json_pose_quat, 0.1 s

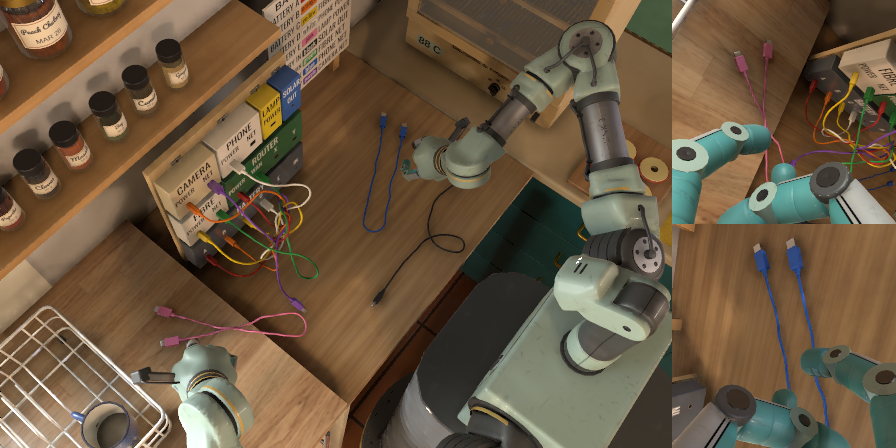R 492 -290 124, 59 -24 -77, -72 28 -64, 30, tips 0 28 102, 18 11 147, -18 11 147. L 485 337 298, 58 -26 -77, 70 -32 64, 28, tips 0 -29 102, 16 -9 146, -16 -10 147. Base. Camera 148 435 1333, 27 -36 -89, -77 -64 2
{"right": {"position": [0.492, -0.290, 0.124], "rotation": [0.188, -0.528, 0.778, -0.282], "gripper": 0.030, "thumb": [0.000, 0.028, 0.102], "index": [0.018, 0.011, 0.147], "middle": [-0.018, 0.011, 0.147]}, "left": {"position": [0.485, 0.337, 0.298], "rotation": [0.285, 0.790, 0.510, 0.184], "gripper": 0.028, "thumb": [0.000, -0.029, 0.102], "index": [0.016, -0.009, 0.146], "middle": [-0.016, -0.010, 0.147]}, "base": [0.000, 0.000, 0.000]}

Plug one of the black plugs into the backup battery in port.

{"right": {"position": [0.505, -0.258, 0.128], "rotation": [0.224, -0.611, 0.714, -0.258], "middle": [-0.018, 0.010, 0.147]}, "left": {"index": [0.017, -0.009, 0.147], "middle": [-0.016, -0.009, 0.147]}}
